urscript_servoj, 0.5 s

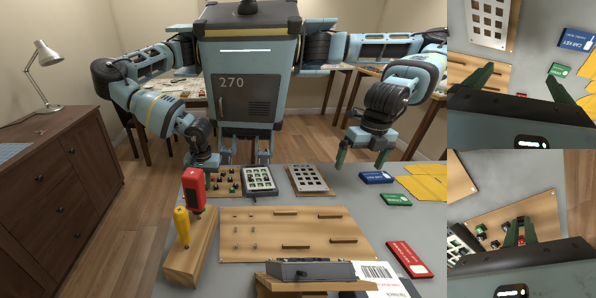R joints 102 28 -116 110 75 -64 -96, 385 -109 24, 0 1 -100, 5 -100 -1, 13. L joints 125 79 -124 128 82 -74 59, 345 370 127, 1 -1 -100, -17 99 -1, 110. Torso joints 475. Base. Camera 901 62 510, -83 -16 -53, -17 98 -3
servoj([1.7811, 0.4864, -2.0330, 1.9240, 1.3009, -1.1207, -1.6727]) # right
rq_move(224) # right
servoj([2.1774, 1.3793, -2.1679, 2.2300, 1.4275, -1.2912, 1.0227]) # left
rq_move(0) # left
set_torso([0.475])
set_base([0.000, 0.000, 0.0000])

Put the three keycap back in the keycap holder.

servoj([1.7750, 0.4842, -2.0334, 1.9167, 1.2980, -1.1186, -1.6758]) # right
rq_move(231) # right
servoj([2.1774, 1.3783, -2.1676, 2.2286, 1.4283, -1.2909, 1.0220]) # left
